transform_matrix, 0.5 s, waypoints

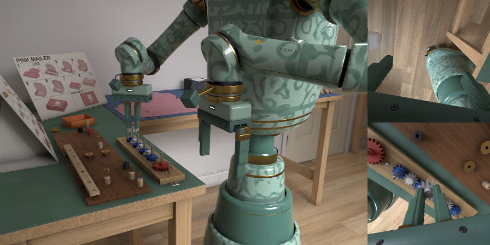R 375 -139 118, 1 -1 -100, 79 -61 1, 15. L 344 286 154, 0 0 -100, 0 -100 0, 110. Base. Camera 694 790 403, -45 -85 -28, -88 47 1
right matrix: 0.607 0.795 0.005 0.375 0.795 -0.607 -0.006 -0.139 -0.002 0.008 -1.000 0.118; gripper: 0.015
left matrix: 1.000 0.001 0.003 0.344 0.001 -1.000 -0.004 0.286 0.003 0.004 -1.000 0.154; gripper: 0.110
base: 0.000 0.000 0.000

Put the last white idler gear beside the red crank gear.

right matrix: 0.632 0.775 0.002 0.337 0.775 -0.632 -0.003 -0.055 -0.001 0.003 -1.000 0.074; gripper: 0.000
left matrix: 1.000 0.000 0.003 0.344 0.000 -1.000 -0.005 0.286 0.003 0.005 -1.000 0.154
